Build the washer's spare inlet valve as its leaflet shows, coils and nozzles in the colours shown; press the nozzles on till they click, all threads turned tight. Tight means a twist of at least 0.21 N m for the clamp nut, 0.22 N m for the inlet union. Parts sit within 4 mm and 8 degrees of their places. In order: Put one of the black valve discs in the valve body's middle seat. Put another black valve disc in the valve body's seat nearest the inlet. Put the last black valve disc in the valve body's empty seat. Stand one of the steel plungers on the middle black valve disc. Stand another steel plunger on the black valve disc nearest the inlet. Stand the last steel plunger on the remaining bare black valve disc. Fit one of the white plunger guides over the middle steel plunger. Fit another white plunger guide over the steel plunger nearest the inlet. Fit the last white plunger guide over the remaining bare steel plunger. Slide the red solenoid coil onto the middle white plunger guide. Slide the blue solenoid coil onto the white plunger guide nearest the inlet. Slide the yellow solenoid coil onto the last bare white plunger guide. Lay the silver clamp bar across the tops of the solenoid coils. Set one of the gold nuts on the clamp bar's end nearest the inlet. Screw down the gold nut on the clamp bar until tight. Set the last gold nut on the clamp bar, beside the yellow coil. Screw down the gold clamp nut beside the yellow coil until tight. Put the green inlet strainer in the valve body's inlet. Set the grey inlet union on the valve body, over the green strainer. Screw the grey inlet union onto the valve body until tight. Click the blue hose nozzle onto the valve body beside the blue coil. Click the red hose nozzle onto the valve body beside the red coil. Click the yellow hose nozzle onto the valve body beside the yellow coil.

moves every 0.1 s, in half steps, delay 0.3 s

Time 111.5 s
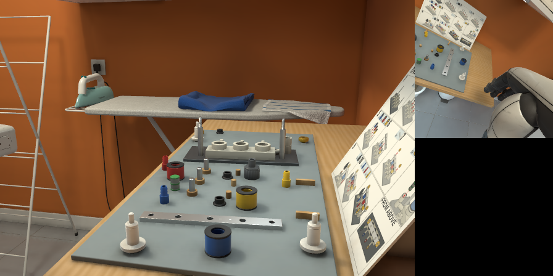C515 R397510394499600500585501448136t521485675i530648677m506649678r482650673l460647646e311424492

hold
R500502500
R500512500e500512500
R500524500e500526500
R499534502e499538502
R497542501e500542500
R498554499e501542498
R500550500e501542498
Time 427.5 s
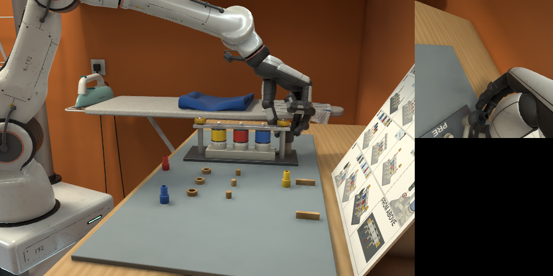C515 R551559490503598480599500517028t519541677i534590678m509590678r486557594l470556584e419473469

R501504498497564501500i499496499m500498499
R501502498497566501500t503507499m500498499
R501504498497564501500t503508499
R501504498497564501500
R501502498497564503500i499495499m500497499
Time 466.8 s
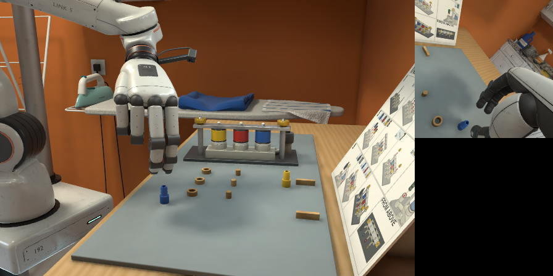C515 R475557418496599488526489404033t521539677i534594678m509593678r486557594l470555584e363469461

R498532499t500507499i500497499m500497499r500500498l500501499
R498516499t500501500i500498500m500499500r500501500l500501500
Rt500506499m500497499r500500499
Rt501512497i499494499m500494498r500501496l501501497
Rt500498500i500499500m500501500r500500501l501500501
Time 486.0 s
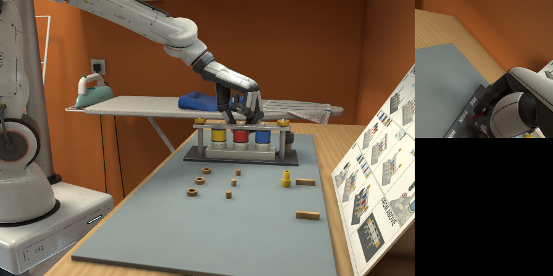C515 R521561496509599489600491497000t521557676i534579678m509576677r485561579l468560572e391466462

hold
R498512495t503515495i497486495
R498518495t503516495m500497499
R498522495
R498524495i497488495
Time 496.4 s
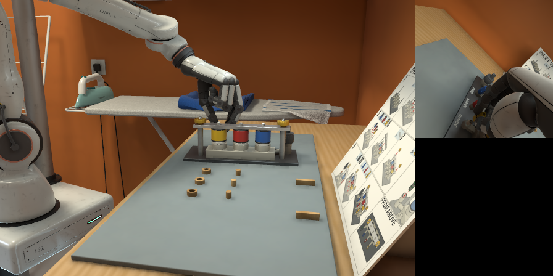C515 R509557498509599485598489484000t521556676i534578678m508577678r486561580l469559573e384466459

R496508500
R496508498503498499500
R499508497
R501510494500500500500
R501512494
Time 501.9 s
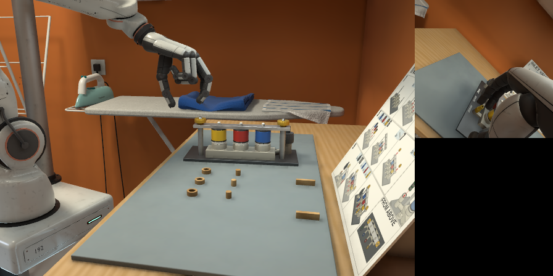C515 R481539515514598487598485490060t521526677i534607678m509607678r486557593l470556585e372469443

R492496503500500504500
hold
hold
hold
hold
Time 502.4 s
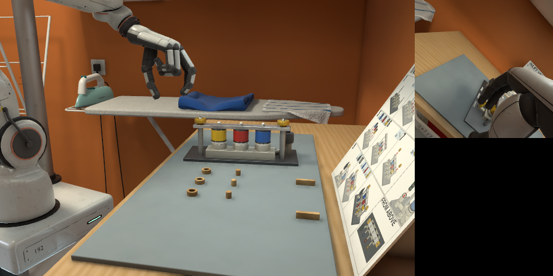C515 R473536519512598487599487490060t521526677i534607678m509607678r486557593l470556585e373469441

hold
hold
hold
hold
hold
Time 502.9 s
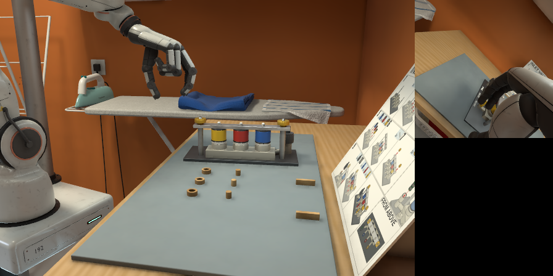C515 R473536519511598487599487490060t521526677i534607678m509607678r486557593l470556585e373469441

hold
hold
hold
hold
hold
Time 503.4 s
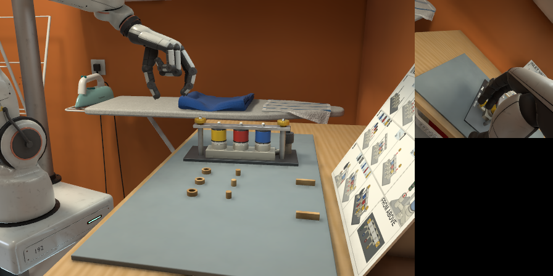C515 R473536519511598487599487490060t521526677i534607678m509607678r486557593l470556585e373469441

done
